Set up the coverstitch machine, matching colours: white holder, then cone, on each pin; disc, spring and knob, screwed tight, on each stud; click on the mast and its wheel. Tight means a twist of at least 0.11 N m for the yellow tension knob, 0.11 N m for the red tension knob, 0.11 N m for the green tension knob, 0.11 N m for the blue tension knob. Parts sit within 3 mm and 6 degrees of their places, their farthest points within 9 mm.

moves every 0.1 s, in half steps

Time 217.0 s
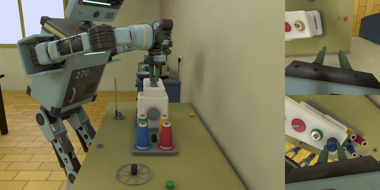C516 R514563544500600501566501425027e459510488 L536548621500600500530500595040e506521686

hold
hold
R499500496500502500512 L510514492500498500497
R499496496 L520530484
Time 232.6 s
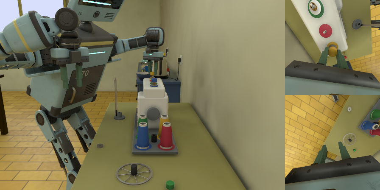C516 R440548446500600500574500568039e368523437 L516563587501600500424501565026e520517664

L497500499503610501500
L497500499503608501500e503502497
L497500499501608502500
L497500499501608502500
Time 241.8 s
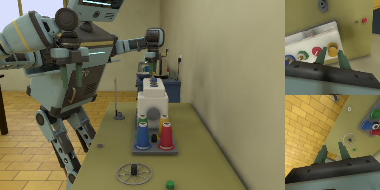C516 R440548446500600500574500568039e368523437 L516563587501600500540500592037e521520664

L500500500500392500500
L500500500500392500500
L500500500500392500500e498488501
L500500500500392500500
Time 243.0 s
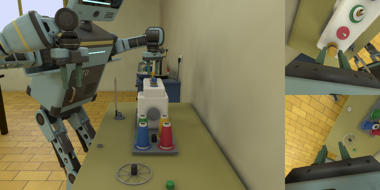C516 R440548446500600500574500568039e368522437 L516563587501600500407501464037e520515664

L500500500500392500500e496486501
L500500500500390500500
L500498500500390500500
L500500500500392500500
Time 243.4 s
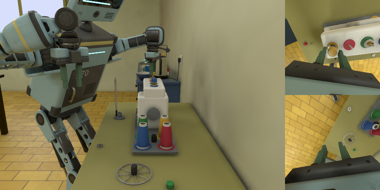C516 R440547446500600500574500568039e368523437 L516563587501600500472500404037e519513664

L500500500500392500500e497490499
L500500500500392500500
L500500500500392500500
L500500500500392500500e497490503
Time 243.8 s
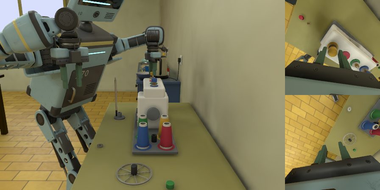C516 R440547446500600500574500568039e368523437 L516563587500600500550500414037e519512665

L500500500500390500500
L499500498500400500500
L500500500502436499500
L500500500
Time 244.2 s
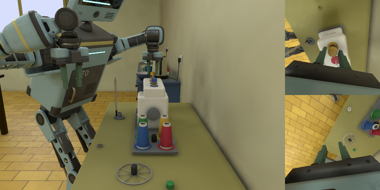C516 R440548446500600500574500568039e368523437 L516563587501600500590500456037e518510664

hold
L500500500500500500462
hold
hold
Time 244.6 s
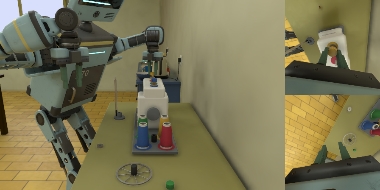C516 R440548446500600500574500568039e368523437 L516563587501600500590499456026e519510664

hold
L498500501500508500500
L498500501500546500500
L498500501500586500500e501504502
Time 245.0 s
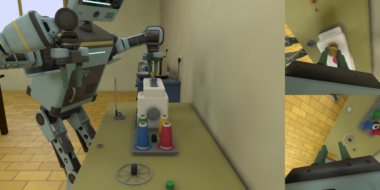C516 R440548446500600500574500568039e368523437 L516563587501600500577500437026e519511664

L500500500500606500500
L500500500500608500500
L500500500500608500500e501508504
L500500500501608502500
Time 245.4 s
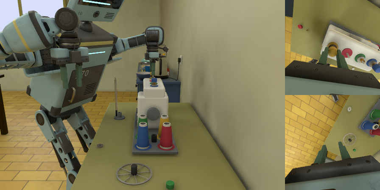C516 R440548446500600500574500568039e368523437 L516563587501600500508500400026e519512664

L500500500501608502500e501504497
L500500500501610502500
L500500500500608500500
L499500498500608500500e502506499
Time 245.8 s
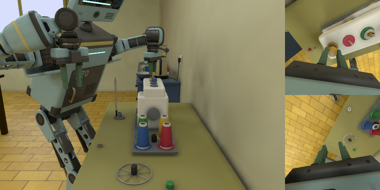C516 R440547446500600500574500568039e368523437 L516563587501600500432500426026e519514665

L499500498500608500500
L499500498500608500500
L499500498502610499500e503506497
L499500498502610499500
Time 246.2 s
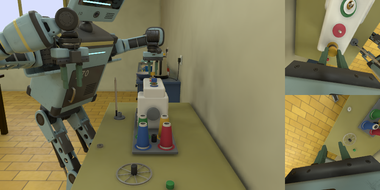C516 R440548446500600500574500568039e369523437 L516563587501600500400501498026e520516665

L499500498500610500500
L499500498500610500500e501504497
L499500498500610500500
L497500497500610500500
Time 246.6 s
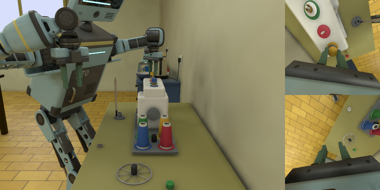C516 R440547446500600500574500568039e368523437 L516563587501600500431501572026e520517664

L497500499500610500500e502508499
L497500499500608500500
L497500499500610500500
L497500499500610500500e501502497
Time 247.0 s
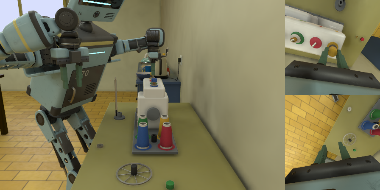C516 R440548446500600500574500568039e368523437 L516564587501600500506500600026e521519664

L497500499500610500500
L497500499500608500500
L498500501501608502500
L498500501501608502500e500500496
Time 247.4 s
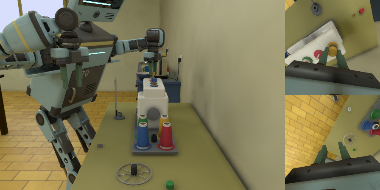C516 R440548446500600500574500568039e369523437 L516564587501600500576500565026e521521664

L498500501502610499500
L498500501502602499500
L499500503502564499500
hold
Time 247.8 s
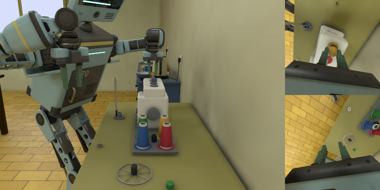C516 R440548445500600500574500568039e369523437 L516564587501600500599499511026e521522663

hold
L499500503502500499500
hold
L499500503502500499512
hold
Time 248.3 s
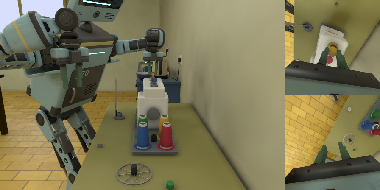C516 R440548445500600500574500568039e369523437 L516564587501600500599499510027e521522663

hold
L500498500500498500500
L502500499500492500500
L502500499500458500500
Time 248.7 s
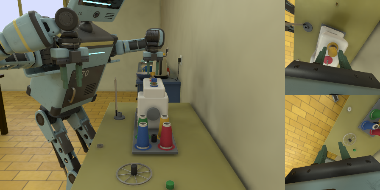C516 R440548446500600500574500568039e369523437 L516563587501600500599499511038e521522663

L500500500500420500500e498490501
L500500500500404500500
L500500500500402500500
L500502500500400500500
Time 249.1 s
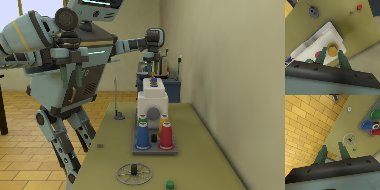C516 R440547446500600500574500568039e368523437 L516563587501600500577499564038e521521663

L500500500499400498500e498490501
L500500500499400498500
L498498501500400500500
L498500501500400500500e499490503
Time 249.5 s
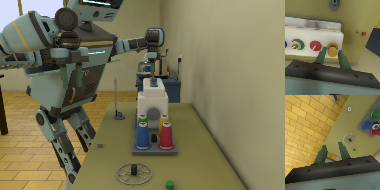C516 R440548446500600500574500568039e368523437 L516563587501600500513500599038e521519664

L500500500500400500500
L500500500498402501500
L500500500498402501500
L500500500500400500500e500492500
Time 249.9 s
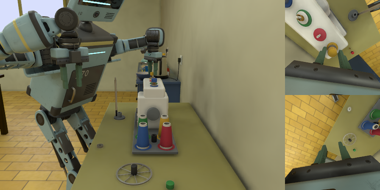C516 R440547446500600500574500568039e368523437 L516564587500600500434500576038e520518664

L500500500500400500500
L499500498499400498500
Re500502500 L500502500500406500500e498490501
L500500500500444500500
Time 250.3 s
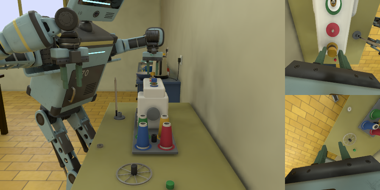C516 R440548446500600500574500568039e368523437 L516564587501600500401501512038e520516664

L500498500500480500500
L500500500
L500500500500500500462
L500500500
